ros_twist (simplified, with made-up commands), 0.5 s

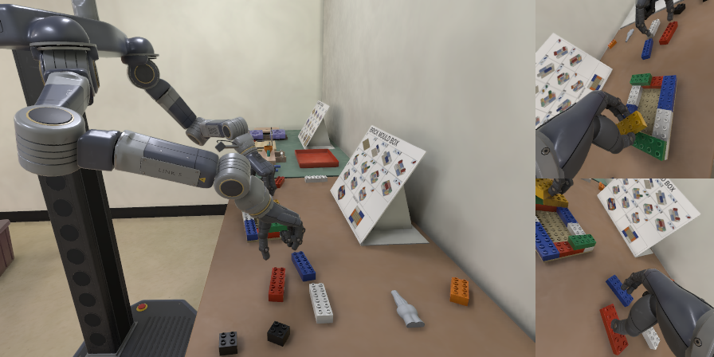R 556 -328 78, 1 1 -100, 82 58 1, 59, tips 15 10 124, 24 84 126, 6 84 125, -10 40 66, -21 39 60. L 500 -3 85, 0 1 -100, -80 60 1, 27, tips 15 -25 124, 23 -67 125, 6 -67 125, -10 -43 56, -22 -42 51. Base. Camera 553 -962 465, -3 95 -32, 100 2 -3

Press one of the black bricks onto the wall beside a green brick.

right_twist: {linear: {x: 0.000, y: -0.125, z: 0.000}, angular: {x: 0.00, y: 0.00, z: -0.75}}
right_gripper: {position: 0.059}
right_thumb: {thumb_x: 0.000, thumb_y: 0.000, thumb_z: 0.000}
right_index: {index_x: 0.000, index_y: 0.000, index_z: 0.000}
right_middle: {middle_x: 0.000, middle_y: 0.000, middle_z: 0.000}
right_ring: {ring_x: 0.000, ring_y: 0.000, ring_z: 0.000}
right_little: {little_x: 0.000, little_y: 0.000, little_z: 0.000}
left_twist: {linear: {x: -0.002, y: -0.105, z: 0.000}, angular: {x: -0.01, y: -0.01, z: -0.54}}
left_gripper: {position: 0.011}
left_thumb: {thumb_x: 0.000, thumb_y: 0.000, thumb_z: 0.000}
left_index: {index_x: 0.000, index_y: 0.000, index_z: 0.000}
left_middle: {middle_x: 0.000, middle_y: 0.000, middle_z: 0.000}
left_ring: {ring_x: 0.000, ring_y: 0.000, ring_z: 0.000}
left_little: {little_x: 0.000, little_y: 0.000, little_z: 0.000}
cmd_vel: {linear: {x: 0.000, y: 0.000}, angular: {z: 0.000}}
